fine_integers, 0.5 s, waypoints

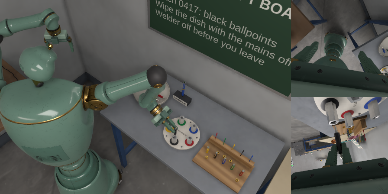R 22 -613 980, -57 -67 -48, 76 -65 1, 14. L 412 -2 1201, 0 0 -100, 0 -100 0, 110. Base. Camera -676 -495 2166, 61 2 -79, 0 -100 -3
2194,-61350,97988,21644,9884,-12798,1377,41203,-152,120065,-31411,-3,13,11000,0,0,0

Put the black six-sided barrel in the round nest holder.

1958,-61250,95630,21972,9799,-12888,26,41199,-120,120065,-31416,-4,7,11000,14,18,4
